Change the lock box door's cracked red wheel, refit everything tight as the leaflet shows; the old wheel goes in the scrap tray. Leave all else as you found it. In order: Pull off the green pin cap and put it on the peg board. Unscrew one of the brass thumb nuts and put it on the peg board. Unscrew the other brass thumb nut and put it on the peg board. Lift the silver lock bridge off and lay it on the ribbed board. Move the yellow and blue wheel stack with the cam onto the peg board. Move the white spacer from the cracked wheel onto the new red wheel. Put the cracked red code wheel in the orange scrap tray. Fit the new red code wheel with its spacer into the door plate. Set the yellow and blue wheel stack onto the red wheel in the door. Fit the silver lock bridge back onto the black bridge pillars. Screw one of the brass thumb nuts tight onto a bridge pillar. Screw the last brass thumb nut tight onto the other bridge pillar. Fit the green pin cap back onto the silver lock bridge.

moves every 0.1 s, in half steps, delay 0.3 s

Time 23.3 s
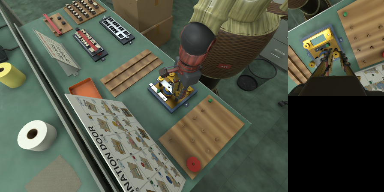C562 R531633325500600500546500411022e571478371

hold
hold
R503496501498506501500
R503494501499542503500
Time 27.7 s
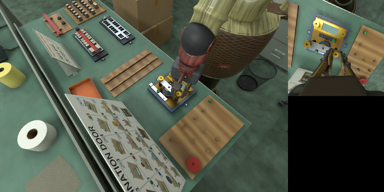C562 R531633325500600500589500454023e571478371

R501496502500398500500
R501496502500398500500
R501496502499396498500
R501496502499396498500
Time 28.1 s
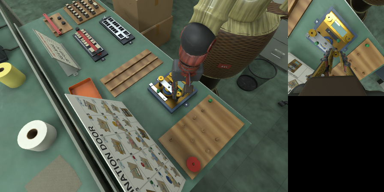C562 R531633325500600500599500513022e571478371

R503496501500398500500
R503496501500398500500
R503496501500396500500
R503496501500396500500
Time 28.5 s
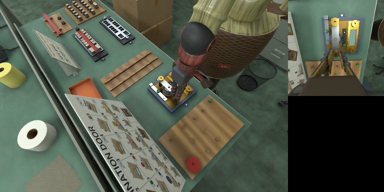C562 R530633325500600500569500573022e571478371

R503496501500398500500
R503496501500398500500
R503496501500396500500
R503496501500396500500
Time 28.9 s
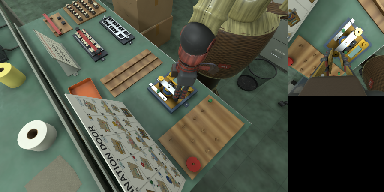C562 R530633325500600500488500599022e571478371

R503496501500398500500
R504496503500398500500
R504496503500396500500
R504496503500396500500
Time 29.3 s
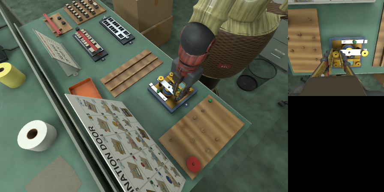C562 R530633325499600500428499570022e571478371

R504496503500398500500
R504496503500398500500
R504496503500398500500
R504496503500396500500
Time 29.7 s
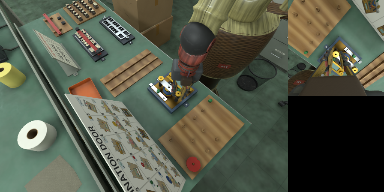C562 R530633325499600500400499499022e571478371

R504496503500396500500
R504496503500398500500
R502496504500398500500
R502496504500396500500
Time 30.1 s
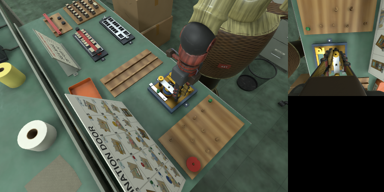C562 R530633325500600500429500429022e571478372

R502496504500396500500
R502496504500398500500
R502496504500404500510
R502496504500440500500
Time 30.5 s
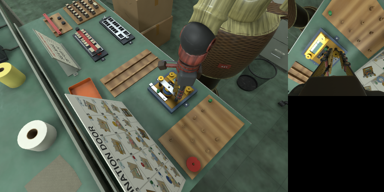C562 R530633325500600500500500400022e571478372

R502496504500478500500
hold
hold
hold
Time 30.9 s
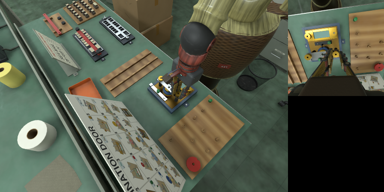C562 R531632325500600500561500420025e571478372

R502496499500508500500
R503496501501544502500
R501496502501582502500
R502498504500600500500
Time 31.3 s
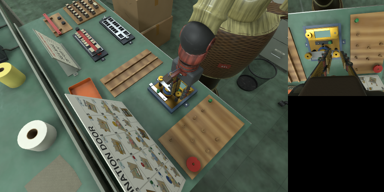C562 R531632325500600500560500420033e571478372

R501498502500604500500
R503496501500604500500
R503496501500602500500
R504496503500602500500
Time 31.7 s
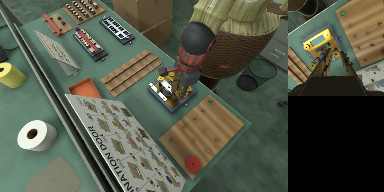C562 R530632325500600500504500400033e571478371

R502498504501602502500
R501496502501602502500
R503496501500604500500
R503496501500604500500
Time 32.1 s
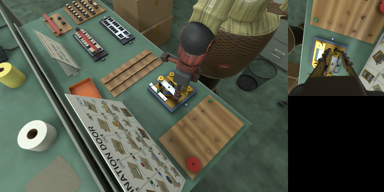C562 R531632325500600500433500426033e571478372

R501498502500602500500
R501498502500602500500
R504496503500604500500
R504496503500604500500
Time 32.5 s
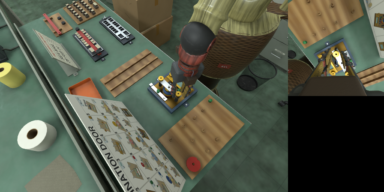C562 R530632325500600500400500495033e571478372

R503496501501602502500
R501498502501602502500
R501498502500602500500
R502496504500602500500
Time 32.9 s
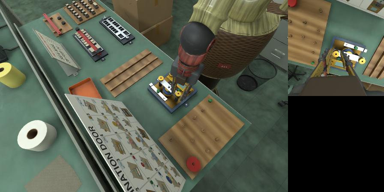C562 R531632325500600500425500567033e571478372

R503496501500604500500
R503496501498604501500
R503498501498602501500
R504496503500602500500
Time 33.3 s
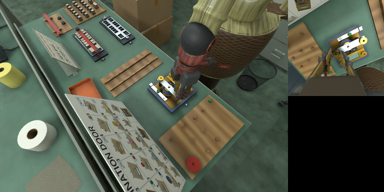C562 R530632325500600501484499599033e571478372

R502496504500602500500
R501496502500602500500
R503498501500604500500
R503498501500604500500
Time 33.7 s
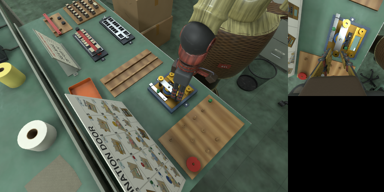C562 R531632325500600500565500576033e571478372

R503496501500602500500
R501496502501600502500
R501496502501592502468
R503498501500560500500
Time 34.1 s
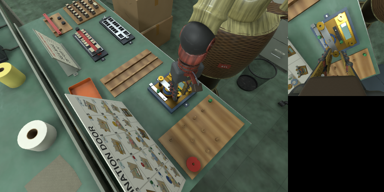C562 R531632325500600500600500507033e571478372

R503498501500524500500
Re493494488
hold
hold
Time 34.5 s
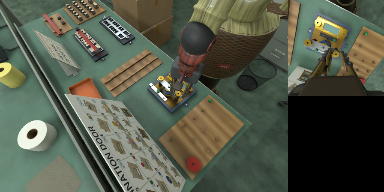C562 R530632325500600500590500456033e571478372

hold
hold
hold
R504496503500458500500
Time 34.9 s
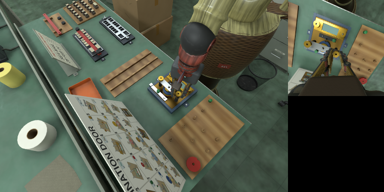C562 R530632325500600500589500454023e571478371

R504496503500414500500
R504496503500398500500
R504496503500396500500
R504496503500396500500
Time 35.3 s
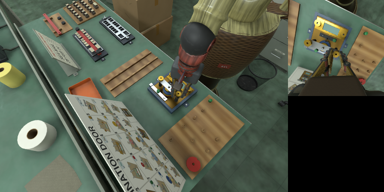C562 R530632325500600500597501474023e571478371

R502496504500398500500
R502496504500398500500
R502496504500396500500
R504496503500396500500
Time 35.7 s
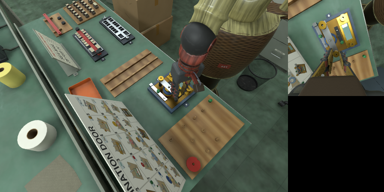C562 R530632325499600500591501541023e571478371

R503496501502398499500
R503496501502398499500
R502496504500398500500
R502496504500396500500
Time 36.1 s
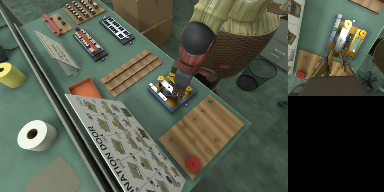C562 R530632325499600500527500596023e571478371

R502496504502396499500
R502496504502396499500
R504496503500398500500
R504496503500398500500
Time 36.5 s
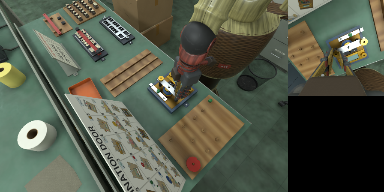C562 R530632325499600500451500587023e571478371

R501496502500396500500
R501496502500396500500
R503496501500398500500
R503496501500398500500
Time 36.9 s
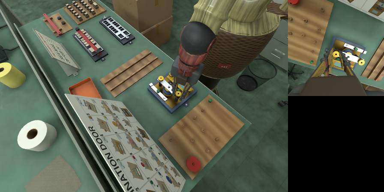C562 R530632325499600500407500538023e571478372

R503496501500396500500
R501496502500396500500
R501496502500398500500
R503496501500398500500
